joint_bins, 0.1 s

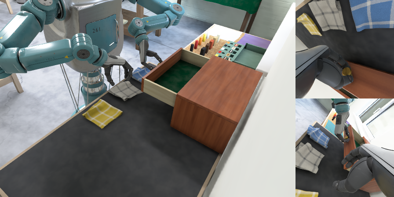R joints 63 66 -54 124 93 -56 -25, 433 -181 169, 13 10 -99, 28 95 14, 51, tips 15 14 124, 21 80 126, 4 80 125. L joints 79 28 -95 132 13 -86 -28, 473 54 144, 93 24 -27, -3 79 61, 8, tips 16 -32 124, 23 -59 126, 5 -51 123. Torso joints 276. Base. Camera 926 -669 687, -43 61 -67, 78 62 6

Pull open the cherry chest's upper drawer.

128 128 128 128 128 128 128 135 128 128 128 128 128 128 128 128 128 128 128 128 128 128 128 128 0 127 132 130 128 126 129 128 127 129 128 128 128 128
